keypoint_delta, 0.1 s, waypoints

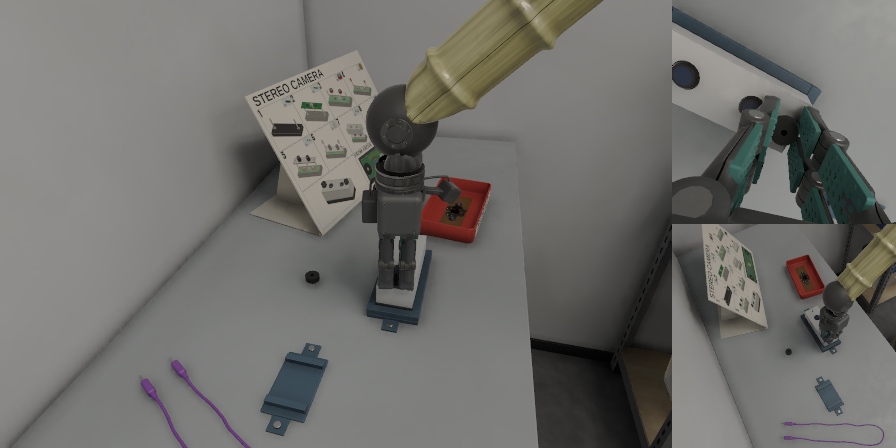R 69 419 518, -1 100 0, -9 0 -100, 20. Camera 498, -3 54 84, 100 5 0

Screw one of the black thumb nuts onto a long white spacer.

R500500497490500517510500487
